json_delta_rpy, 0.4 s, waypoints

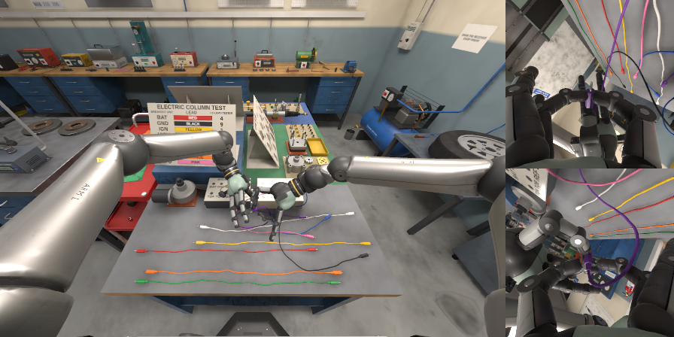R 459 -11 172, -17 82 -55, -71 -49 -51, 21, tips 0 -20 129, 23 103 129, 0 19 130, -23 103 129. L 457 -4 160, -71 -50 -50, 70 -50 -50, 4, tips 0 12 128, 23 -79 144, 0 -10 130, -23 -79 144. Base. Head 0 44. Camera 139 -1 688, 72 0 -70, 0 -100 0

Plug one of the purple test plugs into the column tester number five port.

{"right": {"position": {"x": -2.0, "y": 2.0, "z": -2.0}, "grip": 0.10, "thumb": {"thumb_x": 0.0, "thumb_y": 1.7, "thumb_z": 0.0}, "index": {"index_x": 0.0, "index_y": 0.0, "index_z": 0.1}, "middle": {"middle_x": 0.0, "middle_y": -8.2, "middle_z": 0.0}, "ring": {"ring_x": 0.0, "ring_y": 0.3, "ring_z": -0.3}}, "left": {"position": {"x": 1.0, "y": -0.3, "z": -0.1}, "rotation": {"roll": 0.2, "pitch": 0.1, "yaw": 0.3}, "grip": 0.00, "thumb": {"thumb_x": 0.0, "thumb_y": -15.3, "thumb_z": -10.2}, "index": {"index_x": 0.0, "index_y": 0.4, "index_z": 0.2}, "middle": {"middle_x": 0.0, "middle_y": 25.1, "middle_z": -18.5}, "ring": {"ring_x": 0.0, "ring_y": 0.4, "ring_z": 0.2}}, "base": {"forward": -0.2, "left": 0.2, "turn_left": 0.0}, "head": {"pan": -0.1, "tilt": 0.0}}
